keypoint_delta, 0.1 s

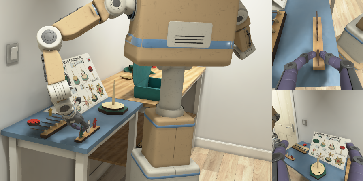R 174 215 2005, -98 7 -19, -18 2 98, 126, tips 0 -74 146, 0 74 147. L -201 611 1525, 23 71 67, 94 0 -33, 6, tips 0 12 146, 0 -11 147. Base. Camera 1467, 2 27 96, 100 -7 0

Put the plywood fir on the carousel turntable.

R500500500500500500500500500 L500500500494500502506500498t500496500i500505500 B500500500
